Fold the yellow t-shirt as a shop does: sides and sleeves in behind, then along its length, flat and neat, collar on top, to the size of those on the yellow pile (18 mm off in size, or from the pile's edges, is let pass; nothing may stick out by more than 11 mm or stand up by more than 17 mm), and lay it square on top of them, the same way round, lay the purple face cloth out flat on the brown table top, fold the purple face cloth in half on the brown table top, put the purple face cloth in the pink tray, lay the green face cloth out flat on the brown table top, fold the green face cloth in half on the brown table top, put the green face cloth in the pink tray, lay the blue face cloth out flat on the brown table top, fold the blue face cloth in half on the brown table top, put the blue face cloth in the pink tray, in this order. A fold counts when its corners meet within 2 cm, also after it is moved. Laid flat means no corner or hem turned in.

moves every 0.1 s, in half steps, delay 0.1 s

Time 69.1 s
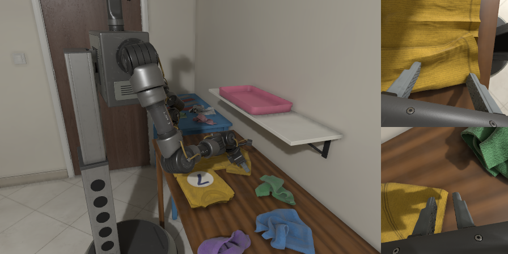C523 R576665518556582514514507401027e494615451 L480672566505595469401500483075e450587641

hold
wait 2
L498504499
hold
L501504498
L501502498
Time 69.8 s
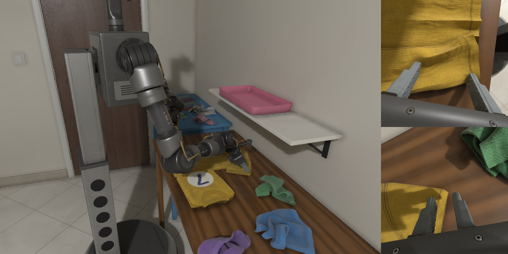C523 R576665518556582514514507401027e494615451 L480673566505595470401500483075e450587640

L501502498
L500502500
L500502500
hold
L500502500
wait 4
L498502504500498500500
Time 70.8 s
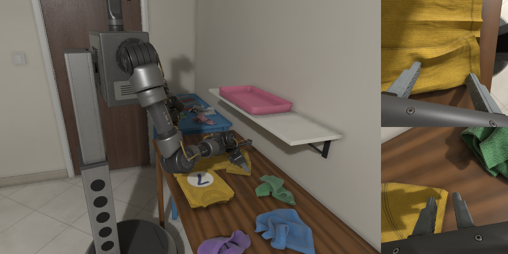C523 R576665518556582514514507401027e494615451 L481673566505595469401500483075e450587640

L496502509
L496502514500496500500
L496504516500494500500
L496504516500492500500
L495504517500492500500
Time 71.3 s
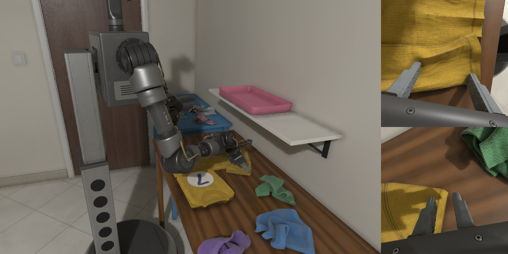C523 R576665518556582514514507401027e494615451 L480673568507595470402500480075e448587642

L496506520500494500500
L496506520500494500500
L494506519502492501500
L494508519502492501500
L494508519501494503500
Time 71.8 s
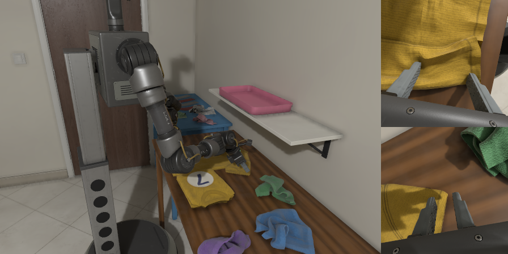C523 R576665517556582514514507401027e494615451 L479673572509595470404501474075e444587645

L494508519501494503500
L496508516
L495508511500496500500
hold
hold
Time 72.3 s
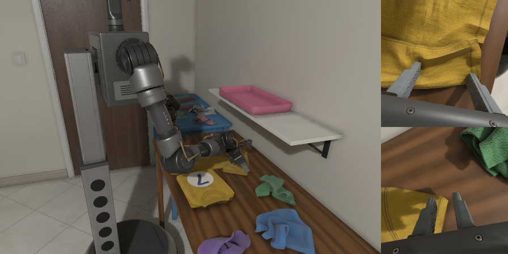C523 R576665517556582514514507401027e494615451 L479673575510595470405501470075e441587647

hold
Re515494489
Re534482475
R502498501e552472465
Re555466467
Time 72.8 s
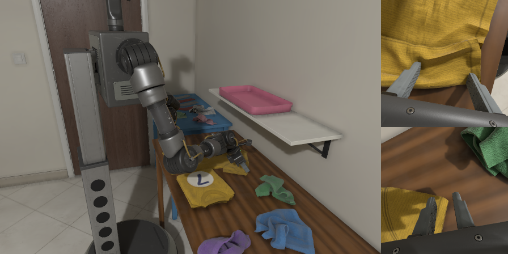C523 R576665518556582514514507401027e497614449 L479673575510595470405501470075e441587647

R502500501500500500500e556464471
Re558462477
Re559460479
Re558458486
Re556456491
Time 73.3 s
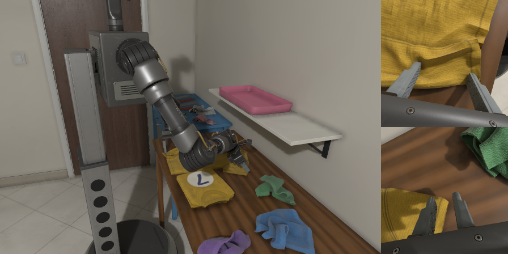C523 R576665518556582513514507401027e515602441 L479673575510595470405501470075e441587647

Re556454496
Re555454499
Re555452504
R499500502500500500540e553452509
R496498500499498502540e539464506
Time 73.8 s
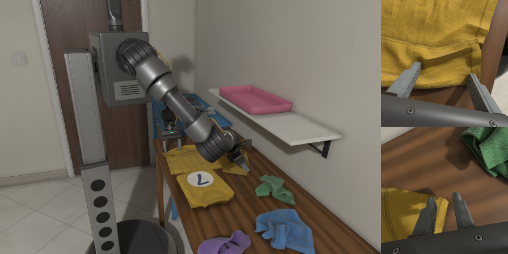C523 R576665517556582514514507401027e526593441 L479673575510595470405501470075e441587647

R491494501499494502540e518480499
R484486502498490504540
R477480503497484503532
R467474506496478505500
R461470505494474504500
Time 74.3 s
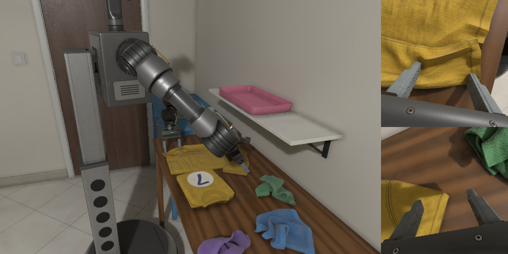C523 R572662518554583517522506403075e531587440 L479673575510595470405501470075e441587647

R456468505493472506500
R451470508493470506500
R449470507493468506500
R447472506493466506500e511482494
R447476506493466506500e513482499
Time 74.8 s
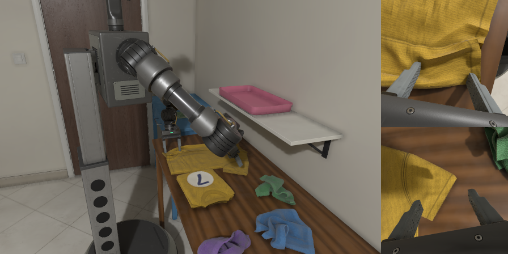C523 R560654519545586525546502411075e531585436 L479673575510595470405501470075e441587647

R445482507492466508500
R443488506491468507500
R442490508491468507500
R441494510493466506500
R441498510494466504500
